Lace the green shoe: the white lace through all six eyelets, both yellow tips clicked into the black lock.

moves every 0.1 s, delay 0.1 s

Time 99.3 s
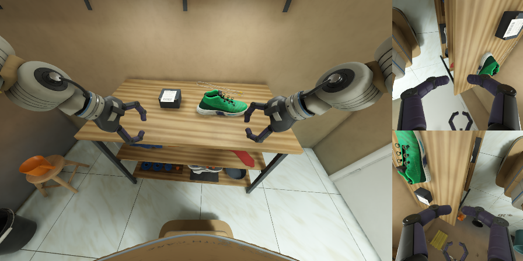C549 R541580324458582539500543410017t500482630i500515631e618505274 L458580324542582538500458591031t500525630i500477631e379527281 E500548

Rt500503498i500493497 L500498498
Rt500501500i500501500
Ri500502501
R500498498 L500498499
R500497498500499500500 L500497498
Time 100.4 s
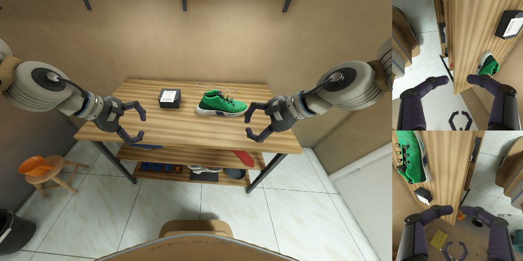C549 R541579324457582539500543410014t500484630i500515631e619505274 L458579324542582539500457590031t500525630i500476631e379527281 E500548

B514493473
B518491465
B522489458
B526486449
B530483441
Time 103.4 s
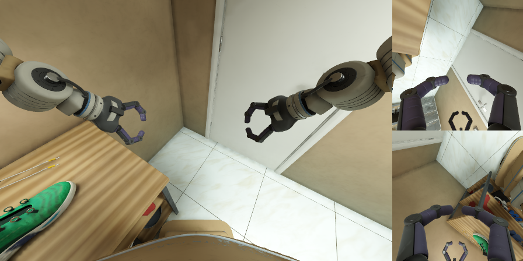C549 R541579324457582538500543410014t500484630i500515631e619505274 L458579324542582539500457590031t500525630i500476631e379527281 E500548

hold
L494501498499499500500t500494500i500505500
L487505497498498501500
L476510495496497502500i500505500
L466515494494495502500t500497500i500505500
L458519493492494502500i500504500
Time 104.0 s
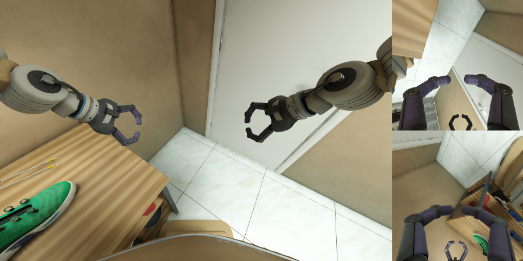C549 R541579324457582538500543410014t500484630i500515631e618505274 L452582323540584537498460592022t500519630i500481631e376529278 E500548

L454521491492493503500t500498500
L453522491492493504500t500501499i500502499
L451522492492492504500t500496497i500509496
L452522492492492504500t500499499i500503499
L453522491492492504500t500495498i500507497
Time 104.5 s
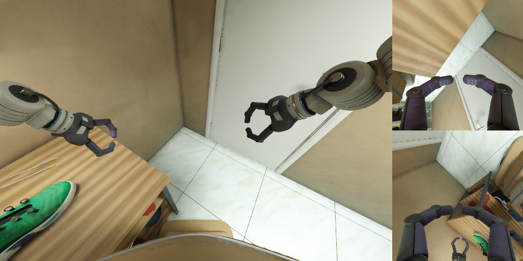C549 R541579324457582538500543410014t500484630i500515631e619505274 L427594319531590529487474596015t500517629i500486630e366535264 E500548

L452522491492492505500t500500502i500496502
L452521492493492505500
L454520493493493505500
L454519494493492505500
L456516496494493505500e499499497
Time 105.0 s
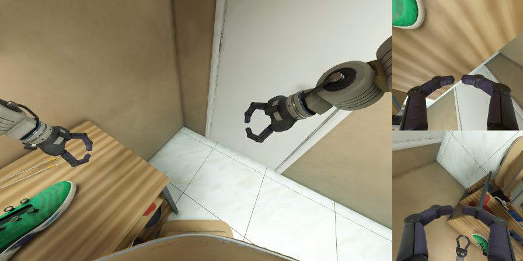C549 R541579324457582538500543410014t500484630i500515631e619505274 L400607315521596518475487596012t500515630i500486630e362539255 E500548

L457514496495493505500e500495498
L457512498496493505500
L457512498495494505500
L458512498495494505500e503496509
L459512499496493505500e504492511
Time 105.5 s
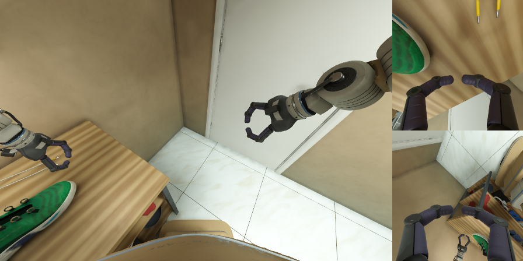C549 R541579324457582539500543410014t500484630i500515631e619505274 L376616313513599510463495593013t500515630i500485630e362538255 E500548

L460510500496493506500e505494515
L459510499496494506500
L462509499497495505500
L467508499497495505500
L477505500498496504500
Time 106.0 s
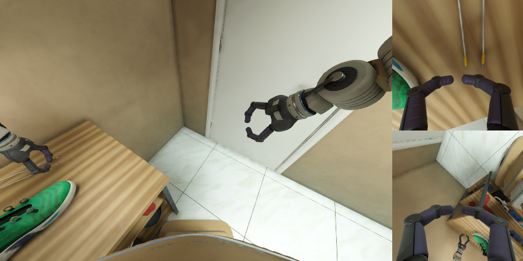C549 R541579324457582539500543410014t500484630i500515631e619505274 L352623312504600503453500588013t500515630i500485630e365537262 E500548

L487503500499498503500
L495500500
hold
hold
hold
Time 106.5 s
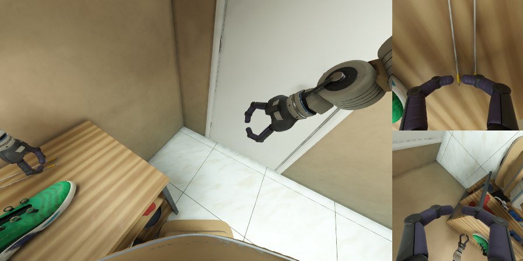C549 R541579324457582538500543410014t500484630i500515631e619505274 L345625312500600500450500586013t500515630i500485630e367538266 E500548

hold
hold
L503499500
hold
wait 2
L503500499500499500500
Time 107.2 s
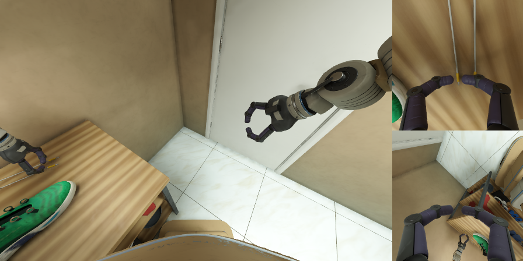C549 R541579324457582538500543410014t500484630i500515631e619505274 L345625313500600500450500586013t500515630i500485630e367538266 E500548

L504502500500497500500
L505505501500497500500
L506508501500497500500
L504508500
L502507499
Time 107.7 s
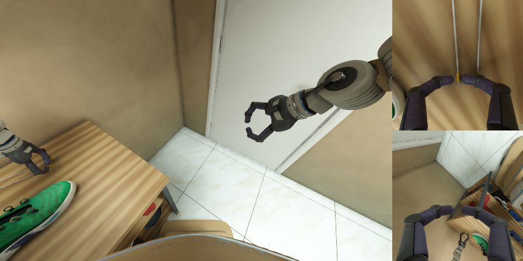C549 R541579324457582538500543410014t500484630i500515631e619505274 L347629313500600500446500584013t500515630i500485630e368539267 E500548

L501505499
L501503499
hold
hold
hold
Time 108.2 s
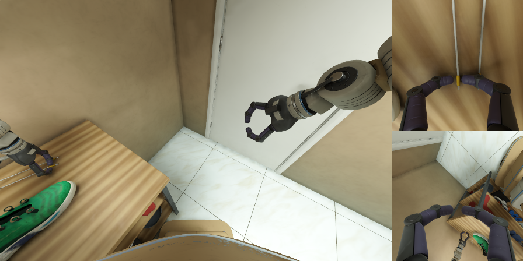C549 R541579324457582539500543410014t500484630i500515631e619505274 L347632313500600500446500584013t500515630i500485630e368541268 E500548

Lt500496500i500503500
Lt500494500i500505500
hold
Lt500496500i500505500
Lt500497500i500505500
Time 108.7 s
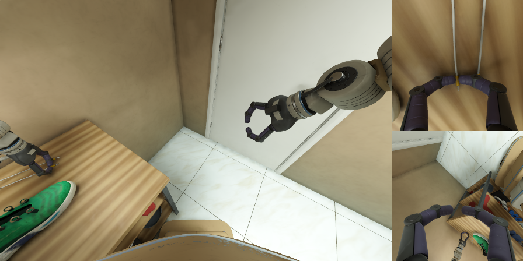C549 R541579324457582538500543410014t500484630i500515631e619505274 L347632313500600500446500584004t500510630i500489630e368541268 E500548

Lt500501499i500501499
Lt500499498i500504497
hold
Lt500497499i500504498
hold
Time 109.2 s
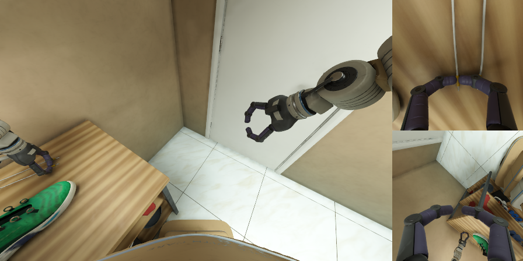C549 R541579324457582538500543410014t500484630i500515631e619505274 L347632313500600500446500584002t500510629i500491630e368541268 E500548

hold
hold
hold
Li500504498
L502496499
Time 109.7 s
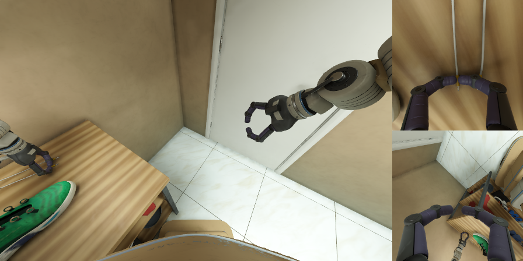C549 R541579324457582538500543410014t500484630i500515631e619505274 L347632313500600500446500584001t500509630i500491630e368541268 E500548

L502495499
L504493501500501500500
L509491504500502500500
L516491509500505500500
L522492513500507500500
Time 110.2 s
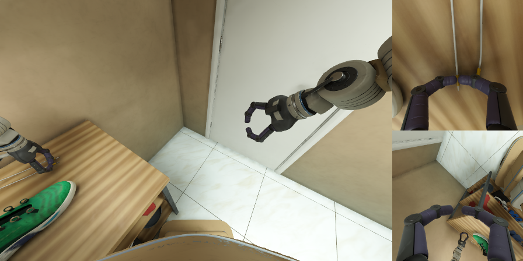C549 R541579324457582538500543410014t500484630i500515631e619505274 L350629315500600500448500585001t500509630i500492630e368540268 E500548

L529494515500509500500
L534496516500511500500
L536497512500512500500
L537497507500512500500
L539497502500512500500
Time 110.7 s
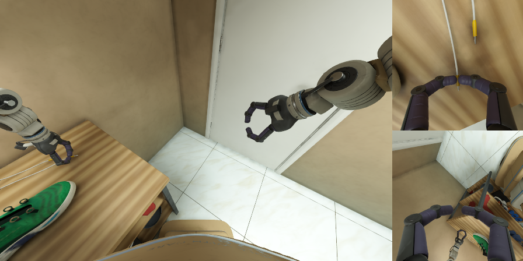C549 R541579324457582538500543410014t500484630i500515631e619505273 L366627323500600500465500594001t500509630i500492630e371538273 E500548

L540498497500513500500
L538498493500513499500e502497502
L537499490500513499500e502496502
L536499485500514499500
L534498481500514500500
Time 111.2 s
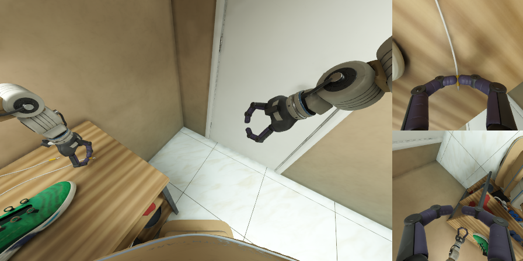C549 R541579324457582538500543410014t500484630i500515631e619505274 L387627321500600500490500599001t500509630i500492630e372537274 E500548

L533498478500514500500
L532499476499514499500
L529499474499513499500t500497498i500503499
L526500474499513499500
L524500474499512499500e502495503
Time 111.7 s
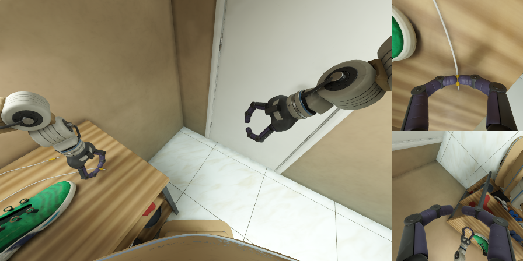C549 R541579324457582538500543410014t500484630i500515631e619505274 L404627308499600500516500599001t500509630i500491630e371537273 E500548

Re499499502 L522501475500511499500t500497498i500505498e504493505
L519502478500509500500
L515503481499507500500
L511504486499505499500
L507505491500503499500
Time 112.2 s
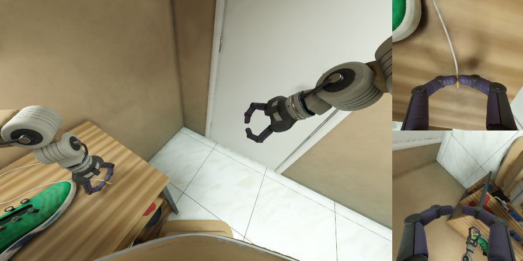C549 R541580324457582538500543410014t500484630i500515631e619505274 L414630297500600500533500594001t500509630i500492630e372537275 E500548

L504504495
L503502498
hold
hold
hold
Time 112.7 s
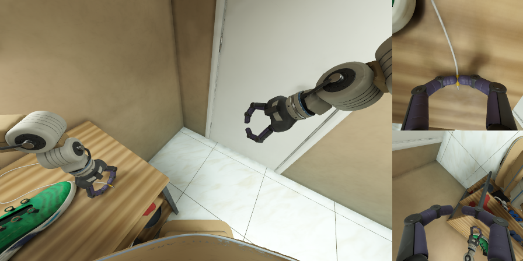C549 R541580324457582538500543410014t500484630i500515631e619505274 L416632295500600500535500594001t500509630i500492630e373538275 E500548

hold
hold
L499499499
hold
hold
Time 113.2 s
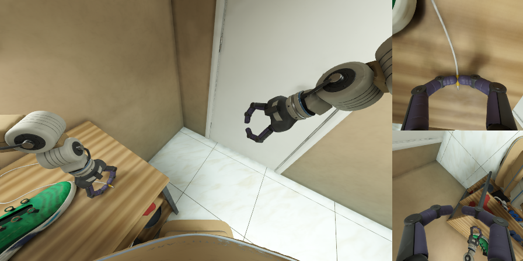C549 R541580324457582538500543410014t500484630i500515631e619505274 L416632295500600500535500594001t500509630i500492630e373538275 E500548

L500498499
hold
Li500504498
Lt500499499i500501499
Lt500501500i500499500
Lt500504500i500497500
Lt500506500i500494500
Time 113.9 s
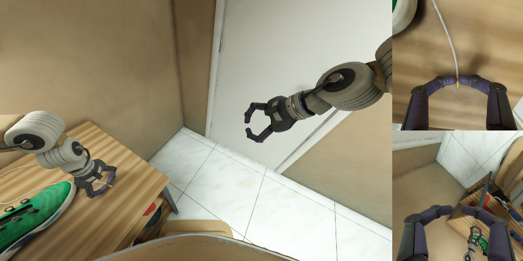C549 R541580324457582538500543410014t500484630i500515631e619505274 L415632295500600500535500594001t500509629i500491630e373538275 E500548

Lt500506500i500494500
hold
hold
hold
L500498499
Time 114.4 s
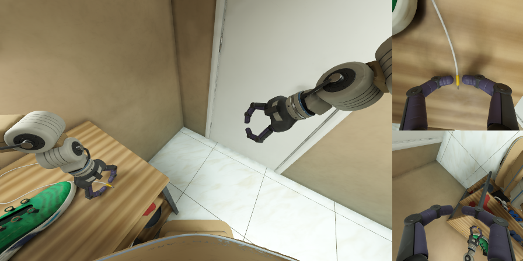C549 R541580324457582538500543410014t500484630i500515631e619505274 L415632295500600500535500594014t500516629i500485630e373538275 E500548

L500496499
L499492500
L497488501500499500500
L491485505500496500500
L482484510500492501500
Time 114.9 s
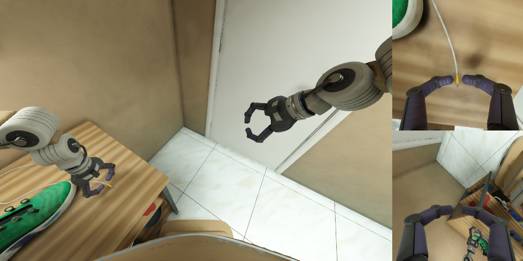C549 R541580324457582538500543410014t500484630i500515631e619505274 L414628296500600500534500594014t500516629i500485630e372537274 E500548

L472485516500487501500
L464486522500483500500e493490487
L459488524500482500500e495490490
L457490524500482501500e498495495
L456494520500482501500e497500496
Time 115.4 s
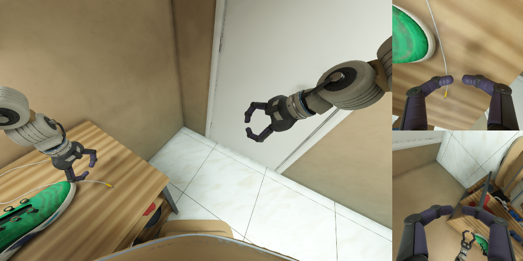C549 R541579324457582539500543410014t500484630i500515631e619505274 L396621307500600500506500600014t500516629i500485630e368532267 E500548

L455497517501483501500e498502497
L454500513501484501500e500500499
L455503510500485501500
L455504510500485501500
L455504509500486501500
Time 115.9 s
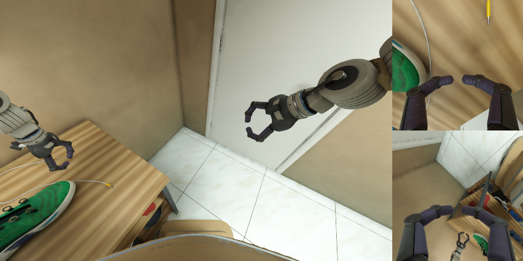C549 R541578324457582539500543410014t500484630i500515631e619504273 L371620315501600500475501597014t500516629i500485630e367531265 E500548

L454504509501486502500
L455504509501486502500
L459504508500487501500
L466504506500488501500
L475503505500491502500
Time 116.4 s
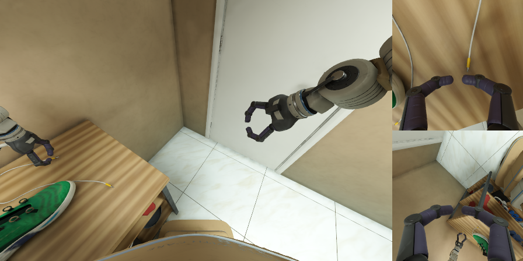C549 R541578324458582539500543410014t500484630i500515631e619504273 L347623320501600500451501587014t500516629i500485630e373535274 E500548

L485501503500495502500
L494498502e515512515
hold
hold
hold
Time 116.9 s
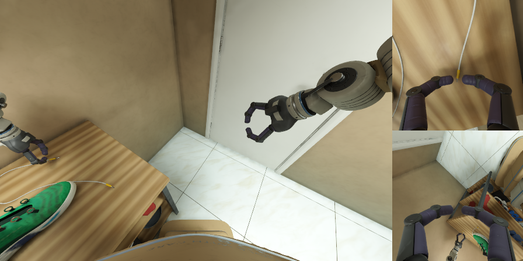C549 R541579324457582538500543410014t500484630i500515631e619505274 L341625322500600500445500584014t500516629i500485630e381543284 E500548

hold
hold
L503498498
L504498497
hold
hold
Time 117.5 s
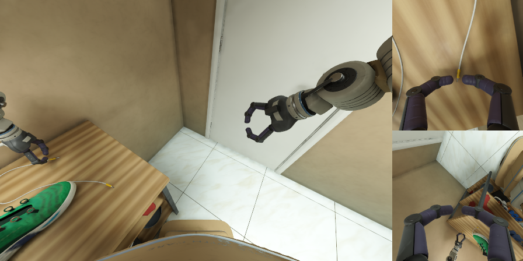C549 R541579324457582538500543410014t500484630i500515631e619505274 L342625322500600500445500584014t500516629i500485630e380542283 E500548

hold
L501501499501504500500
L501504499501508500500
L501507499500510500500
L501509499500511500500
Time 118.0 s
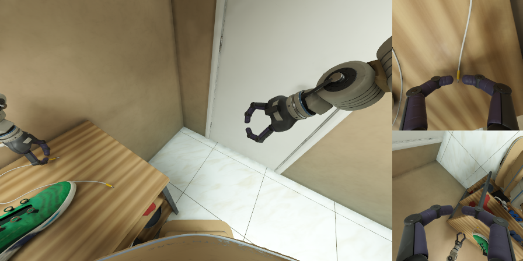C549 R541579324457582538500543410014t500484630i500515631e619505274 L341627322500600500452500588014t500516629i500485630e380543283 E500548

L502509499500508500500
L502507499
L501504499
L501502498
hold
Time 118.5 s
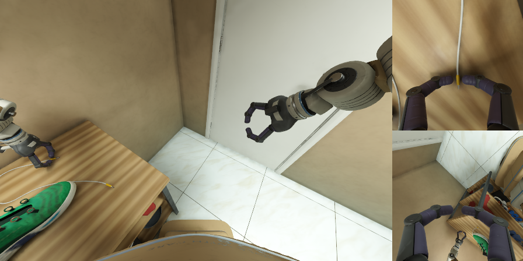C549 R541579324457582538500543410014t500484630i500515631e619505274 L341631322500600500460500592014t500516629i500485630e381546284 E500548

L502499498
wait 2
L502499498
hold
L501499498
Lt500500501
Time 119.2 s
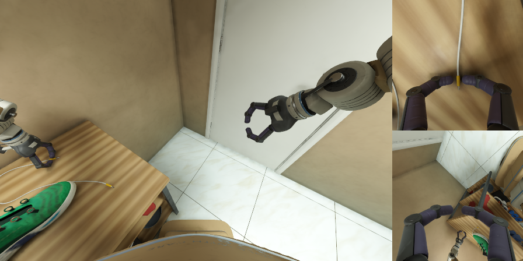C549 R541579324457582538500543410014t500484630i500515631e619505274 L341632322500600500460500592014t500516629i500485630e381547284 E500548

Li500499501
hold
Lt500495501i500504501
hold
Li500505500
L502499498t500497500i500505500
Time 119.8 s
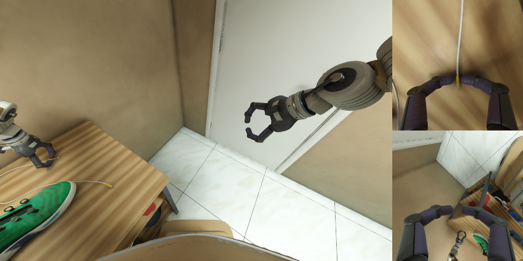C549 R541579324457582538500543410014t500484630i500515631e619505274 L341632322500600500460500592008t500512630i500487631e381547284 E500548

Lt500497500i500505500
Lt500497500i500505500
Lt500501499i500501499
Lt500499498i500504497
Li500504497
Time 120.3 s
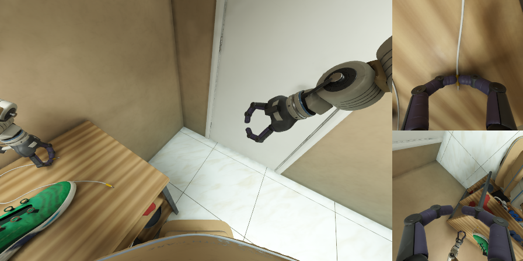C549 R541579324457582538500543410014t500484630i500515631e619505274 L341632322500600500460500592001t500509630i500491631e381547284 E500548

Lt500497499i500504498
hold
hold
hold
Li500504498
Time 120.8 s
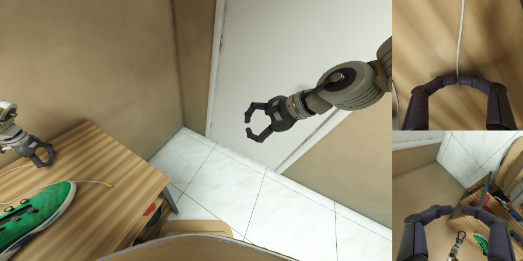C549 R541579324457582538500543410014t500484630i500515631e619505274 L341632322500600500460500592001t500509629i500492630e381547284 E500548

L502498498
L502496498
L503494499
L507492501
L513491504t500497498i500505498
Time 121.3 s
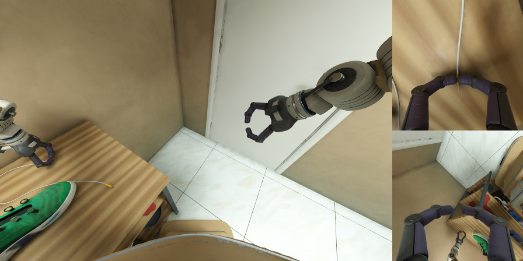C549 R541579324457582538500543410014t500484630i500515631e619505274 L341631323500600500460500592001t500509630i500492630e381546284 E500548

L521491509
L528493513500501500500
L534494515
L537496515500502500500
L539496513500503500500
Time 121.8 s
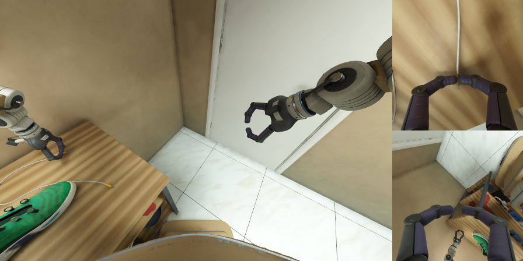C549 R541579324457582538500543410014t500484630i500515631e619505274 L353628329500600500461500592001t500509630i500492630e382541284 E500548

L540497509500505500500
L539497503500507499500
L540497499500509499500
L540498497501511500500
L541499495500512500500
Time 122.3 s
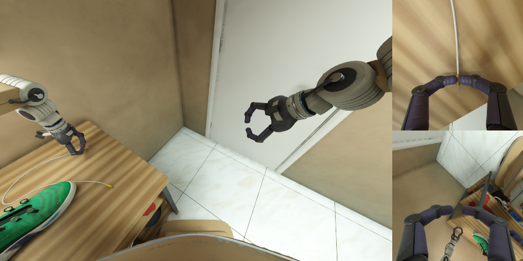C549 R541579324457582538500543410014t500484630i500515631e619505273 L374627334500600500472500596001t500509630i500492630e380538283 E500548

L541498493500512499500
L541498491500512499500
L538499487499512499500
L537499483499512499500
L535499480500512500500e502496501
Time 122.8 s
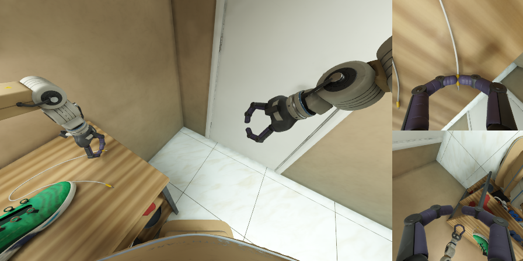C549 R541579324457582538500543410014t500484630i500515631e619505274 L396627330499600501495499600001t500509630i500492630e380537283 E500548

L535499479500512500500e505492504
L534498478499512499500e506494505
L533499478499512499500e508498506
L531500477500512499500e506499506
Re499501502 L529500478500511499500
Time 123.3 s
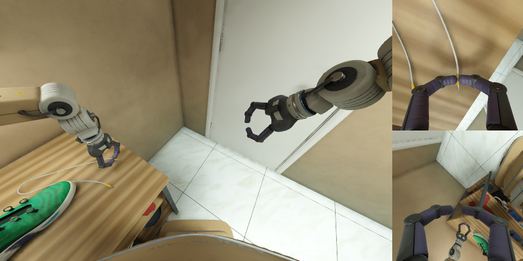C549 R541579324457582538500543410014t500484630i500515631e619505274 L415627319499600500518500598001t500509630i500492630e381535284 E500548

L527501477499510500500
L524502479499509500500
L522501483500507499500e510499508
L517504485500505499500
L512504489500504500500
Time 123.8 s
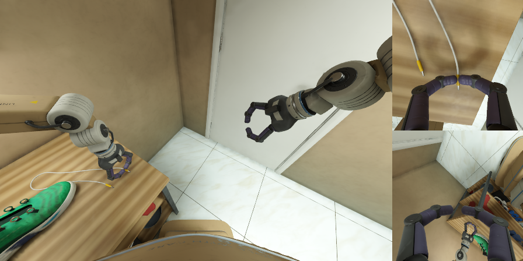C549 R541579324457582538500543410014t500484630i500515631e619505274 L429629308500600501535500594001t500509630i500492630e386536288 E500548

L507504492499502500500
L504503496
L502502498
hold
hold
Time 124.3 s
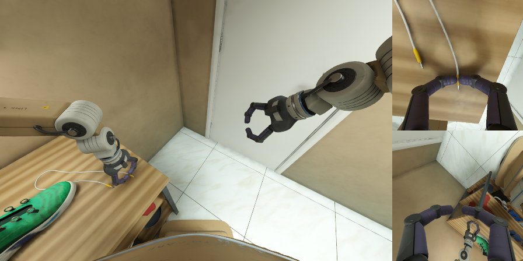C549 R541579324457582538500543410014t500484630i500515631e619505274 L433632305500600500538500592001t500509630i500492630e388537290 E500548

hold
hold
hold
L498499500
hold
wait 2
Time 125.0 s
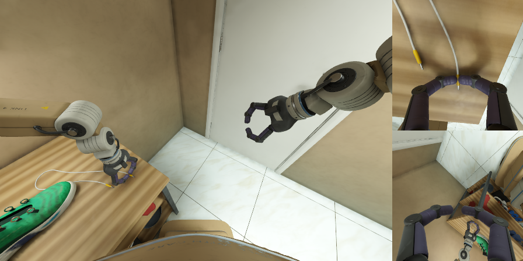C549 R541579324457582538500543410014t500484630i500515631e619505274 L432632305500600500538500592001t500509630i500492630e388537290 E500548

Lt500498499i500504498
Lt500499500i500501500
Lt500502500i500498500
Lt500504500i500496500
Lt500507500i500493500
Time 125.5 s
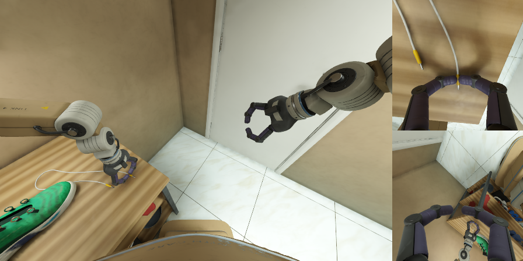C549 R541579324457582538500543410014t500484630i500515631e619505274 L432632305500600500538500592002t500510630i500491630e388537290 E500548

Lt500505500
hold
hold
L499498499
hold
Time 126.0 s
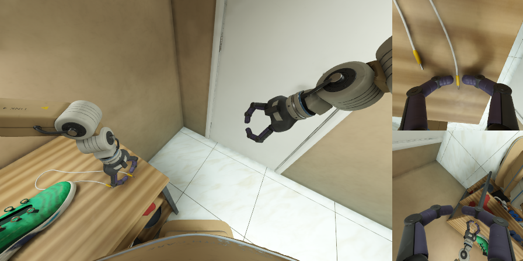C549 R541579324457582538500543410014t500484630i500515631e619505274 L432632305500600500538500592014t500516630i500485631e388537290 E500548

L500496499
L501491499
L502486500501500499500
L505479502503499498500
L509472506504497495500
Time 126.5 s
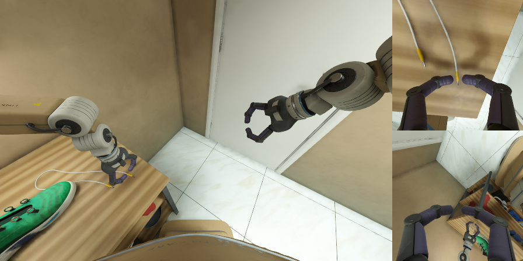C549 R541579324457582538500543410014t500484630i500515631e619505274 L433627305501600501538498592014t500516630i500485631e387535289 E500548

L515467509506495492500
L519463512508494490500
L521461514508494489500
L523460515508493488500
L523460515509493487500e494485490
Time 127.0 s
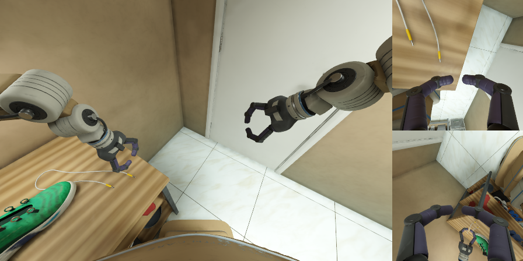C549 R541579324457582538500543410014t500484630i500515631e619505274 L443608312517597515527481594014t500516630i500485631e383528285 E500548

L523459515509493487500
L523459515508494486500
L522462514507494487500
L519467513506495488500
L516473510506496490500
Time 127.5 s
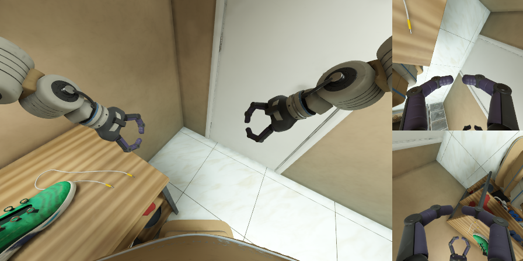C549 R541579324457582538500543410014t500484630i500515631e619505274 L456587322536587533508462592014t500516630i500485631e380521280 E500548

L510481506504497493500
L506488503502498496500
L503494501
hold
hold
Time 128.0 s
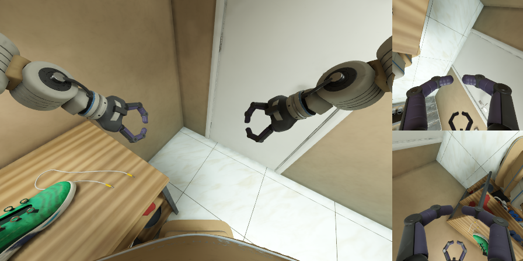C549 R541579324457582538500543410014t500484630i500515631e619505274 L460580325542582538501457590014t500516630i500485631e380520280 E500548

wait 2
B500500502
B497502512
B493504527
B489506541
B485508553
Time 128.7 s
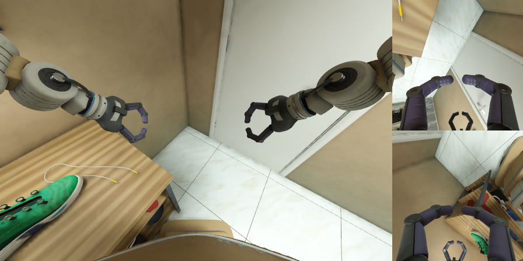C549 R541579324457582538500543410014t500484630i500515631e619505272 L460580324542582538501458591014t500516630i500485631e381520282 E500548

B482510563
B481510568
B480510570
B481510568
B484509560
